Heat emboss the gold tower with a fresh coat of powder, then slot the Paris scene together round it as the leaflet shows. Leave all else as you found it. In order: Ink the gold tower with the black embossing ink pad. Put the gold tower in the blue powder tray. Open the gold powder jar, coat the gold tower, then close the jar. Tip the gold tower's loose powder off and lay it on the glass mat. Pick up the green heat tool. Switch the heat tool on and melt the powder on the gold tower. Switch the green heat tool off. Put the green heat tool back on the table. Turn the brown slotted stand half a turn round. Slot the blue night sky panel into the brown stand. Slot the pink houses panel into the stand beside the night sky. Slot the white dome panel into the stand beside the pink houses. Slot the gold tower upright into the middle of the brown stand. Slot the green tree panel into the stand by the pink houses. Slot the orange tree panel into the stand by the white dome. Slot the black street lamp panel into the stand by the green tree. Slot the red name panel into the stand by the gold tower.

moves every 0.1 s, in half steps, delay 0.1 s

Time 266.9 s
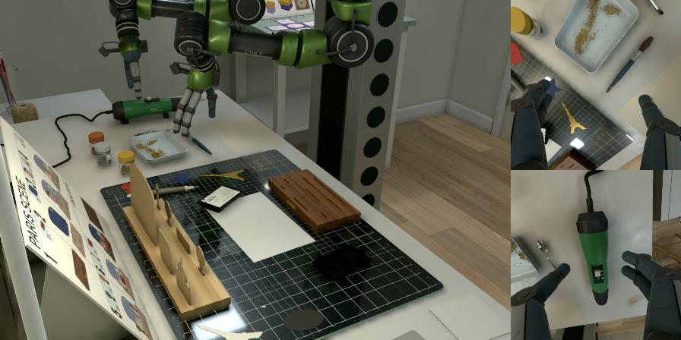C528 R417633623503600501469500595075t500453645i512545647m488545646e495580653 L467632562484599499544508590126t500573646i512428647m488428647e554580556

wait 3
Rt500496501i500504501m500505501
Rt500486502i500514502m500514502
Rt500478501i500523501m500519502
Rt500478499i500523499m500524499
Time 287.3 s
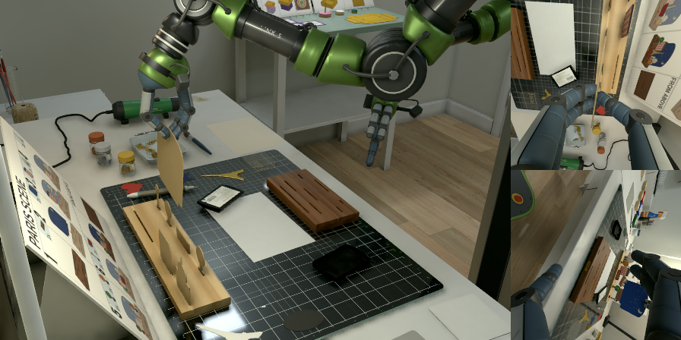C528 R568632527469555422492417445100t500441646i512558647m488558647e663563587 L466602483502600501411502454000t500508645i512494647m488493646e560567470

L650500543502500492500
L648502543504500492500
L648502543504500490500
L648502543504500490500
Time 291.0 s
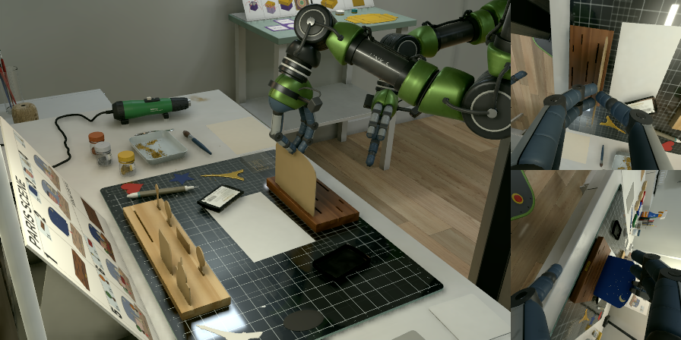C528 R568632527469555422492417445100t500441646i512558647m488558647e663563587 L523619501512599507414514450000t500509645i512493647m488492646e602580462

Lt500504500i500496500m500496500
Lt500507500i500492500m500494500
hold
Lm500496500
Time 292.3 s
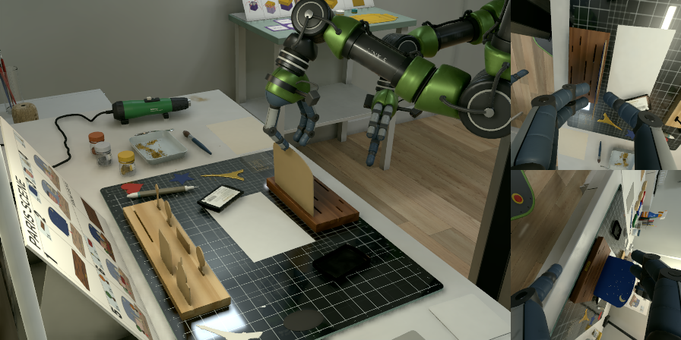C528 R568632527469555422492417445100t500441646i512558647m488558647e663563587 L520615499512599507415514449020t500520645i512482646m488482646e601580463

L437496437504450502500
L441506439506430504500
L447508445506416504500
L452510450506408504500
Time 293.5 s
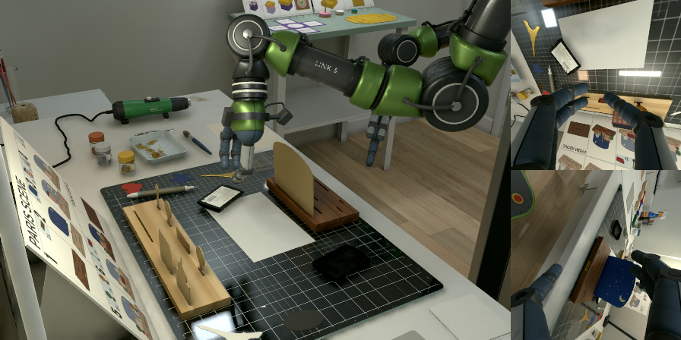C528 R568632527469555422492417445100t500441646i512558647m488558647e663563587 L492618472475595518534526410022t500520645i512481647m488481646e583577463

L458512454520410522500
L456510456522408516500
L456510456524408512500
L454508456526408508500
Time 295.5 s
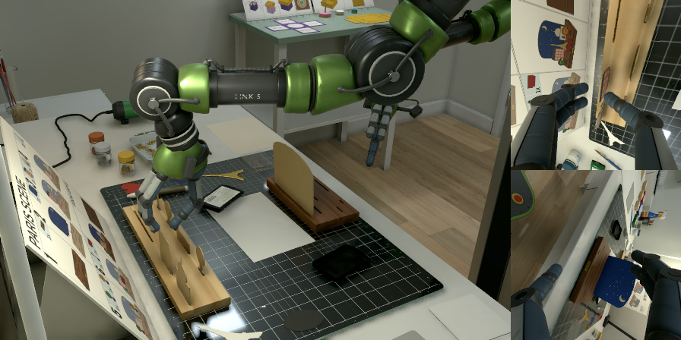C528 R568632527469555422492417445100t500441646i512558647m488558647e663563587 L464628446471595485584532544022t500520645i512481647m488481646e551562454

L500534500t500497500i500504500m500504500
L500544500t500496500i500505500
L500542500i500505500m500504500
L500528500t500496500i500505500m500504500
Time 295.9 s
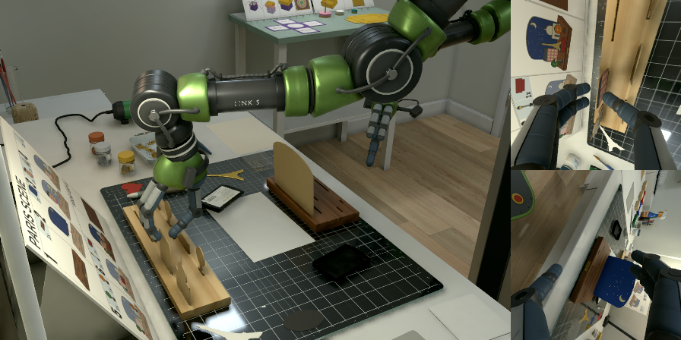C528 R568632527469555422492417445100t500441646i512558647m488558647e663563587 L464634446472595485584532544016t500517645i512484647m488484646e550561454

L500516500t500496500i500505500m500504500
Lt500496500i500505500m500504500
Lt500496500i500506499m500505500
Lt500496500i500506499m500505500
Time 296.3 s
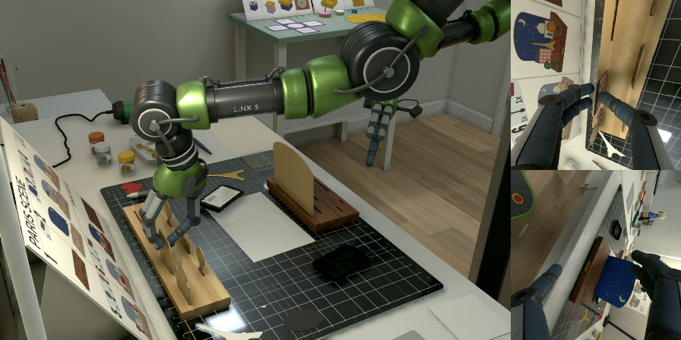C528 R568632527469555422492417445100t500441646i512558647m488558647e663563587 L464637446471595485584532544007t500513645i512490647m488489646e549560454

Lt500496500i500505500m500505500
Lt500496500m500505500
Lt500499499i500501499m500501499
L502498500t500496498i500503498m500503498
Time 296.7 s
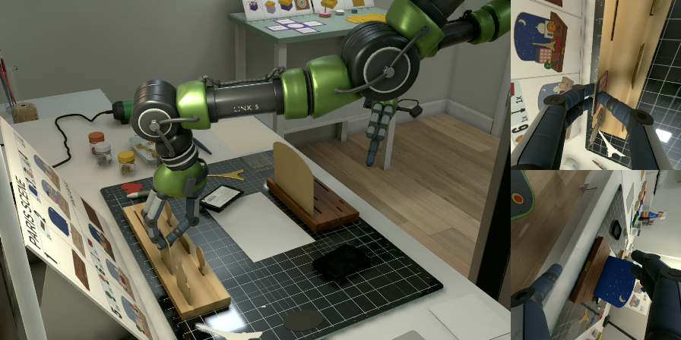C528 R568632527469555422492417445100t500441646i512558647m488558647e663563587 L464637446471595485584532544000t500510646i512493647m488493647e549560454

L502496500
L504486502500500502500t500495498i500505498m500503499
L508470502500500504500
L510442504500498512500
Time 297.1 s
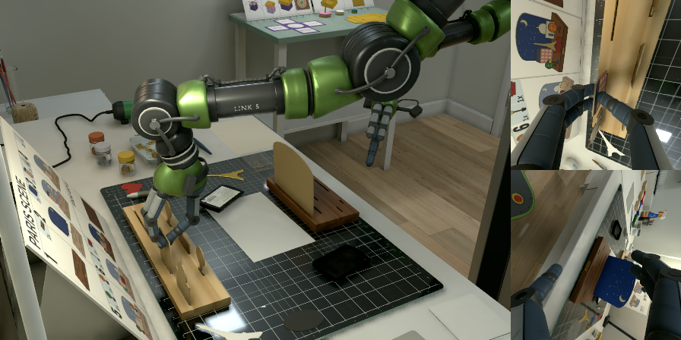C528 R568632527469555422492417445100t500441646i512558647m488558647e663563587 L464636446471595485584533544000t500510645i512494646m488493646e550561454

L510414502500498520500
L508386502498496532500
L510368502498494540500
L520366510500492544500
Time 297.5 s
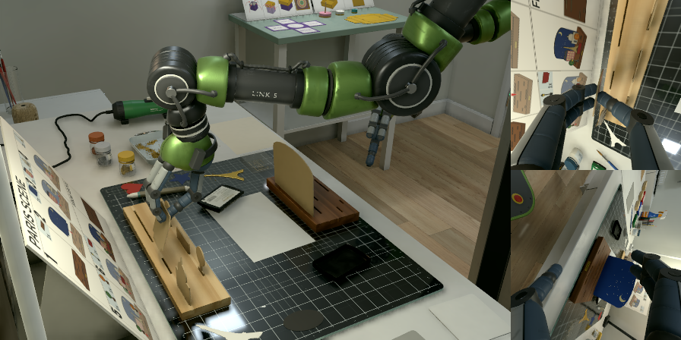C528 R568632527469555422492417445100t500441646i512558647m488558647e663563587 L465620446459590484578544545000t500510645i512495646m488493646e558567455

L536378520502492544500
L564410539504494536500
L589442555504496526500
L611472569506498516500
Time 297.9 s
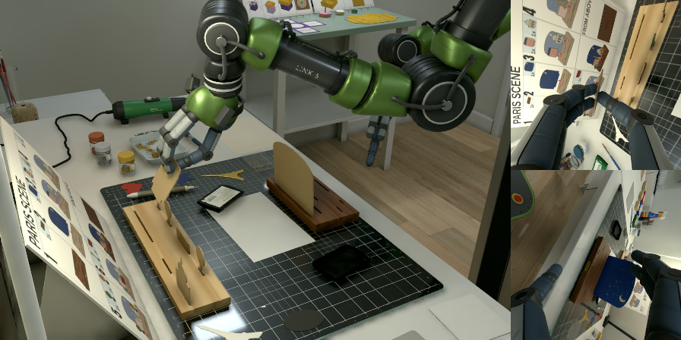C528 R568632527469555422492417445100t500441646i512558647m488558647e663563587 L471601450440578482563560548000t500510645i512495646m488493646e573574457

L623488577508498508500
L627498581508498504500
L627500581510500502500
L627502581510500502500
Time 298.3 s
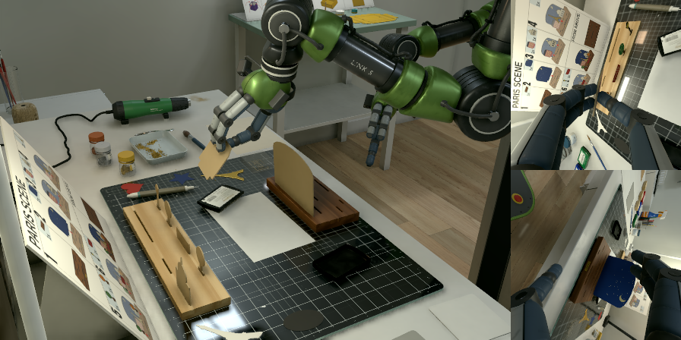C528 R568632527469555422492417445100t500441646i512558647m488558647e663563587 L492599464436575484559562551000t500510645i512495646m488493646e594579459

L629502581512500500500
L629502579510500498500
L627500579510502496500
L627502579508504490500
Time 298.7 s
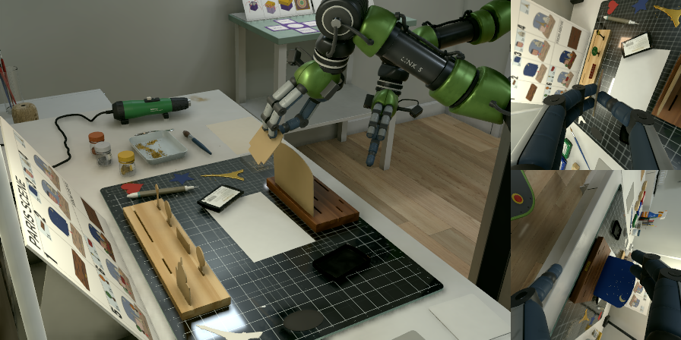C528 R568632527469555422492417445100t500441646i512558647m488558647e663563587 L514599478435575489559559555000t500510645i512495646m488493646e615580457

L623506579504506484500
L611524573496506476500
L591546563490508472500
L558580543482508472500
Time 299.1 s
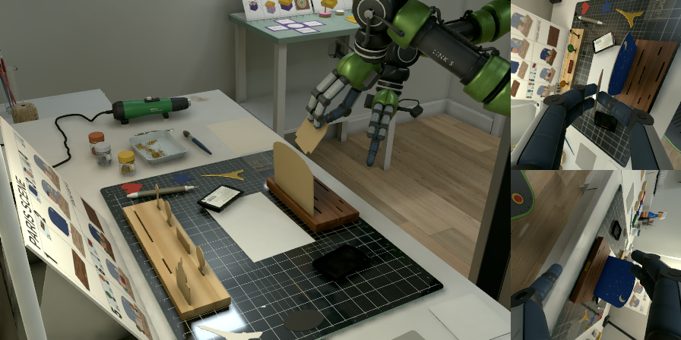C528 R568632527469555422493417445100t500441646i512558647m488558647e663563587 L535601491442581491566553554000t500510645i512495646m488493646e626578450

L528610522478508474500
L502626506478508476500
L490626498482508480500
L486604496488506484500
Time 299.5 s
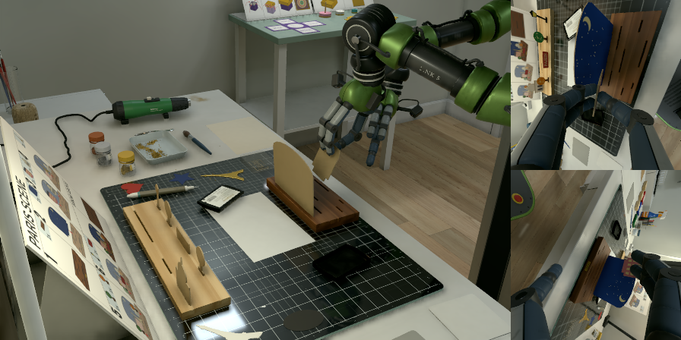C528 R568632527469555422492417445100t500441646i512558647m488558647e663563587 L540619495455587483576548544000t500510645i512495646m488493646e622578449

L488576494492504490500
L494542496
hold
hold
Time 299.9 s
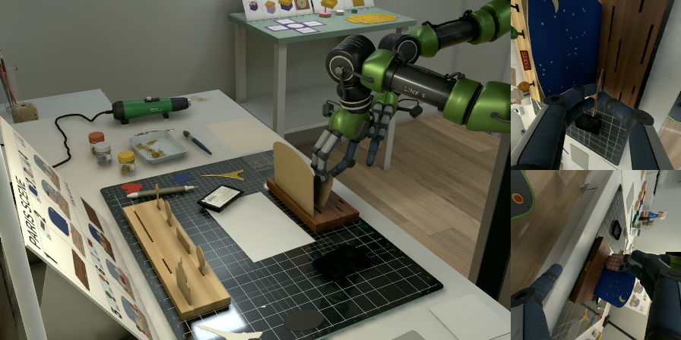C528 R568632527469555422492417445100t500441646i512558647m488558647e663563587 L538632494460589479579545540000t500510645i512495646m488493646e619579451

hold
L502502500500496500500
L502506502502494500500
L502510504502490500500
L504510504502492500500
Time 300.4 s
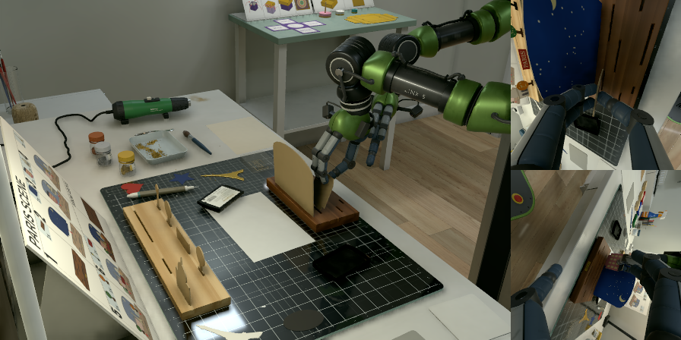C528 R568632527469555422492417445100t500441646i512558647m488558647e663563587 L538633494460589479579545542000t500510645i512495646m488493646e619579451

L504506504500494500500
L502502502
hold
hold
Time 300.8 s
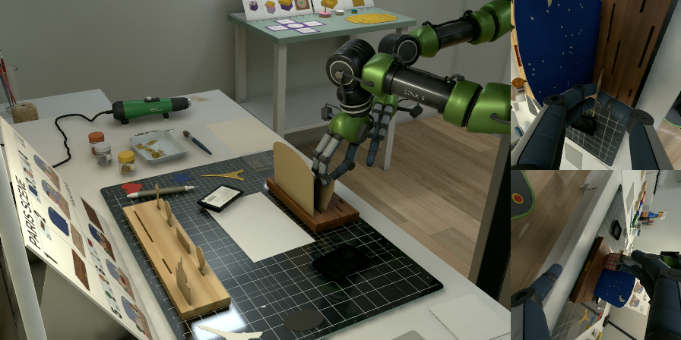C528 R568632527469555422492417445100t500441646i512558647m488558647e663563587 L539634495461589478577545545000t500510645i512495646m488493646e618579451

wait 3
L500500500
hold
hold
L500500500
L500504500
L498506498
L496506498
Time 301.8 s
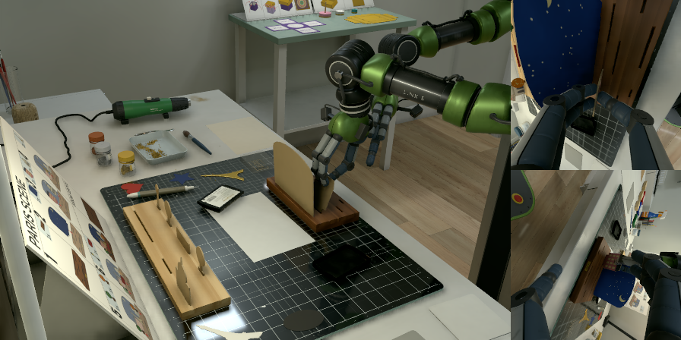C528 R568632527469555422492417445100t500441646i512558647m488558647e663563587 L538634495461589478577545545000t500510645i512495646m488493646e618579452

L492502496
L490500496
L488500494
L488500494
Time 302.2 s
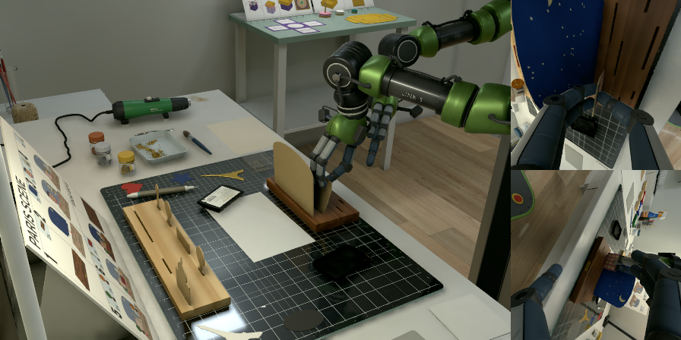C528 R568632527469555422492417445100t500441646i512558647m488558647e663563587 L537635495461589478577545545000t500510645i512495646m488493646e618579452

L488500492
L490502494498498500500
L492504494
L492506496
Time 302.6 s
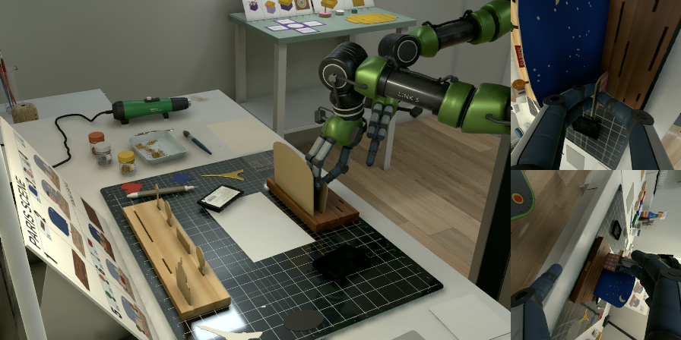C528 R568632527469555422492417445100t500441646i512558647m488558647e663563587 L535635494461589477577545545000t500510645i512494646m488493646e617580453

L494504496500500500500
hold
hold
hold
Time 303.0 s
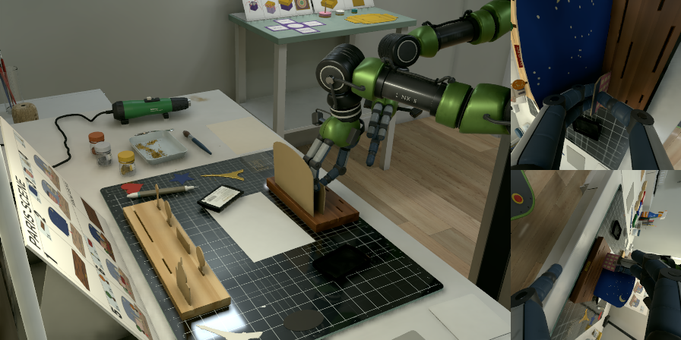C528 R568632527469555422492417445100t500441646i512558647m488558647e663563587 L534636493461589477577545545000t500509645i512494646m488493647e616580454

Lt500498499i500502499m500502499
Lt500499500i500501500m500501500
Lt500502500i500499500m500498500
Lt500503500i500497500m500497500
Lt500504500i500496500m500496500
Lt500504500i500496500m500496500
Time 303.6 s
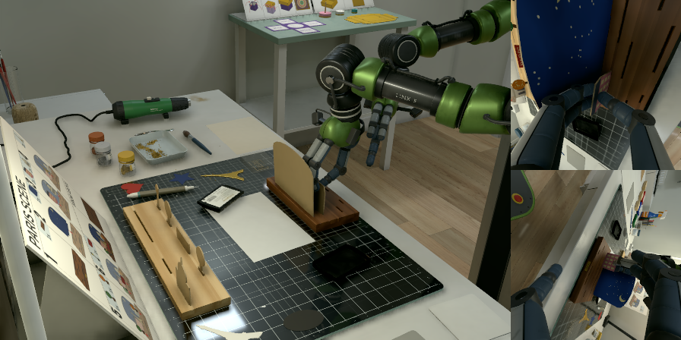C528 R568632527469555422492417445100t500441646i512558647m488558647e663563587 L534636493461589477577545545003t500512645i512492647m488490647e616580454

Lt500502500i500495500m500496500
hold
Li500496500
Li500496500
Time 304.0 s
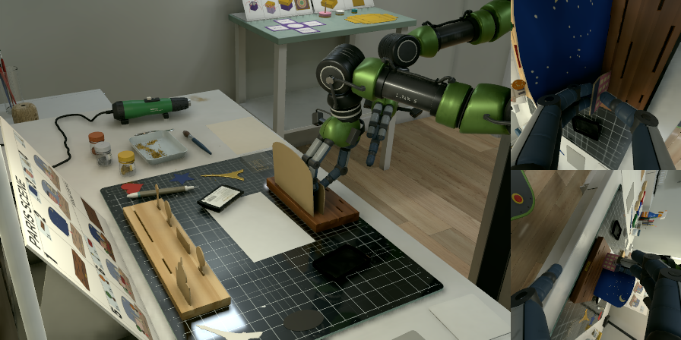C528 R568632527469555422492417445100t500441646i512558647m488558647e663563587 L534636493461589477577545545010t500514645i512489646m488487647e616580454

Lm500499500
L500498498i500496501
L502490500
L504476500
L506450502504500504500t500505501i500492501m500496500
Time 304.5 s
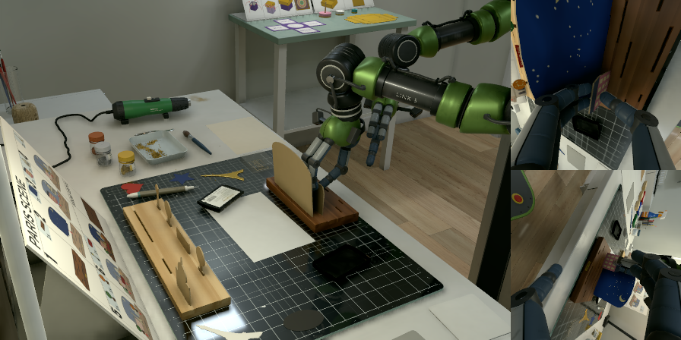C528 R568632527469555422492417445100t500441646i512558647m488558647e663563587 L534635493461589477577545545011t500514645i512486646m488486647e616580454

L508420504508498508500i500492501
L504402496512496514500i500496500m500496500
L490398480514494520500t500502500i500500499
L464418454512496520500
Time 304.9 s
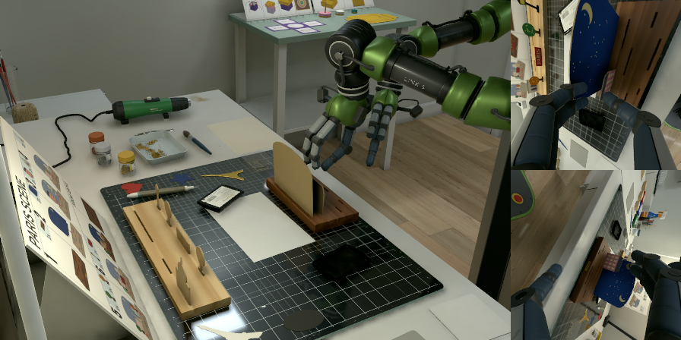C528 R568632527469555422492417445100t500441646i512558647m488558647e663563587 L535622493456588481574547548021t500519646i512479647m488482647e618579452

L437448427508498518500
L413478407i500501500
L401502395498500504500
L395516389494502500500
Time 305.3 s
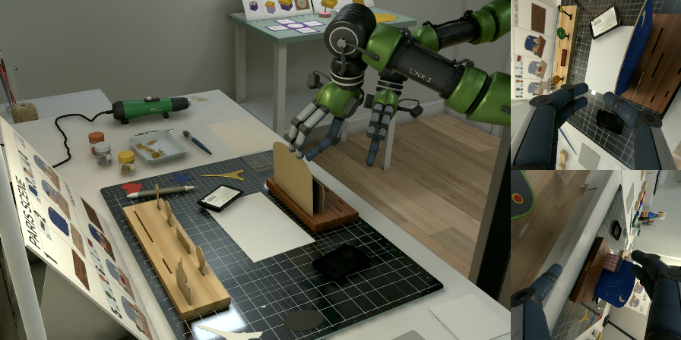C528 R568632527469555422492417445100t500441646i512558647m488558647e663563587 L524613481449584485569551552021t500519646i512481646m488481647e620579454

L393524387492504498500
L393528385492504496500
L393528385492504496500
L393528385492504494500
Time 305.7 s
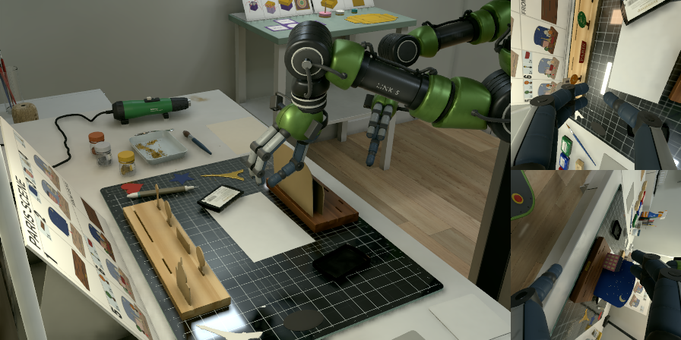C528 R568632527469555422492417445100t500441646i512558647m488558647e663563587 L506617461450585483571552549021t500520646i512481646m488481647e607580459

L393528387494504494500
L395530387496504490500
L395534389498506482500
L403536399500506474500
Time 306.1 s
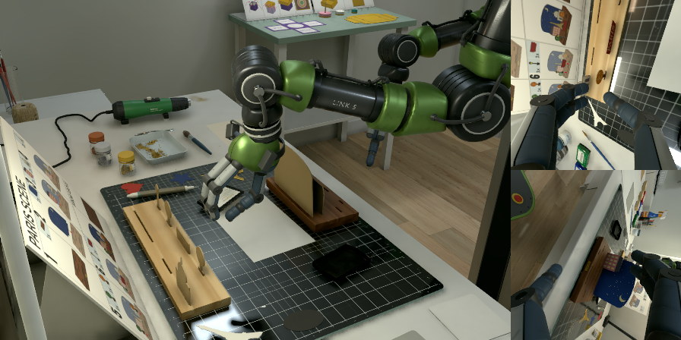C528 R568632527469555422492417445100t500441646i512558647m488558647e663563587 L487622442453587482574549545021t500519646i512481646m488481647e588578457

L417538413502506466500
L443532439504504470500
L470518466
hold
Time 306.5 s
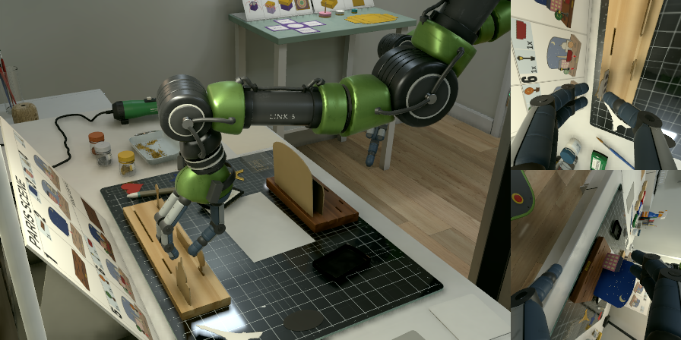C528 R568632527469555422492417445100t500441646i512558647m488558647e663563587 L474629427469594485583534544021t500519646i512481646m488481647e562568449

hold
hold
hold
hold
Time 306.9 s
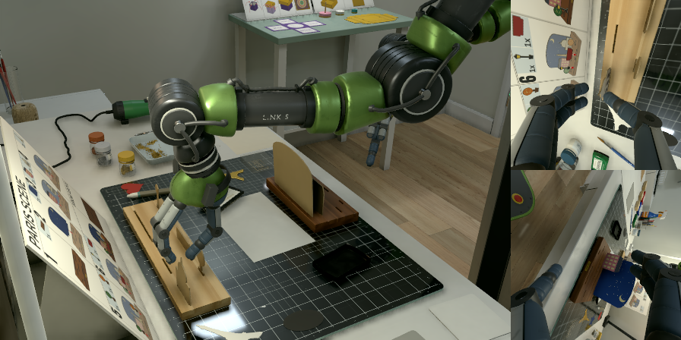C528 R568632527469555422492417445100t500441646i512558647m488558647e663563587 L474629427470594485584533544021t500519646i512481646m488481647e559566447

L500516500500500498500
L502532500t500496500i500503500m500504500
L504544500t500495500i500504500m500505500
L504540500t500495500i500504500m500505500
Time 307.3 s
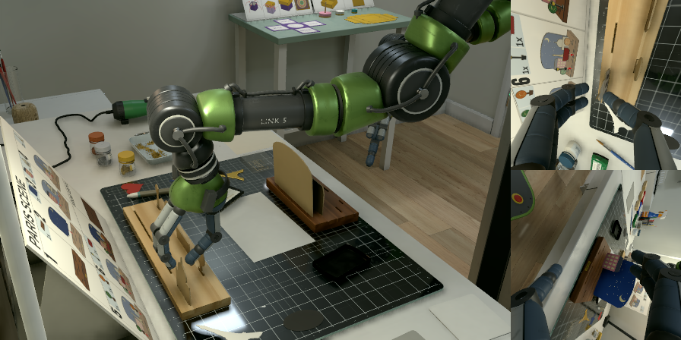C528 R568632527469555422492417445100t500441646i512558647m488558647e663563587 L474633427471595485584532544018t500518646i512483646m488483647e559566447

L502528500t500495500i500504500m500505500
L502514500t500495500i500504500m500505500
Lt500495500i500504500m500505500
Lt500495500i500504500m500506500
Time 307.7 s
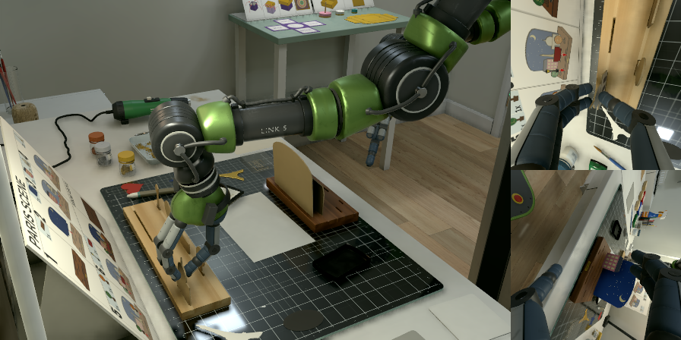C528 R568632527469555422492417445100t500441646i512558647m488558647e663563587 L474638427471595485584532543007t500512646i512487646m488489647e558566447

Lt500495500i500504500m500506500
Lt500495500i500504500m500505500
Lt500500499i500505500m500501499
Lt500497499i500501500m500504499
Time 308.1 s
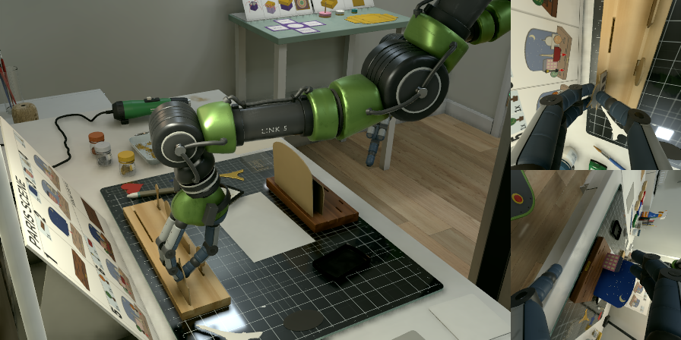C528 R568632527469555422492417445100t500441646i512558647m488558647e663563587 L474638427471595485584532543000t500508646i512491647m488492648e558566447

Lt500494497i500502498m500506497
L502494502t500492497i500502498m500507497
L504482502498500502500i500503498
L506464504498498506500
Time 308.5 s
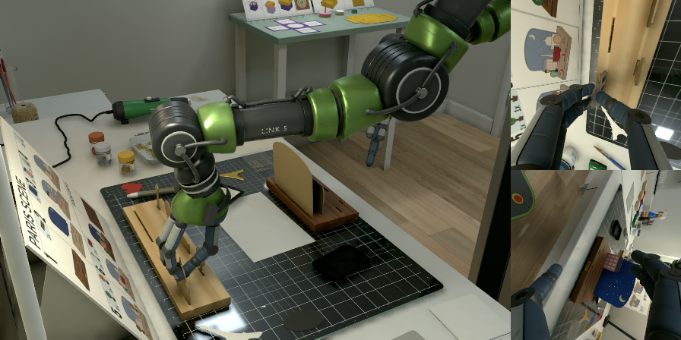C528 R568632527469555422492417445100t500441646i512558647m488558647e663563587 L474638427471595485584532543000t500508646i512491646m488492647e558566447

L508434504496498518500
L510406504494496530500i500504499m500506498
L510380504492496542500
L512366506492494548500
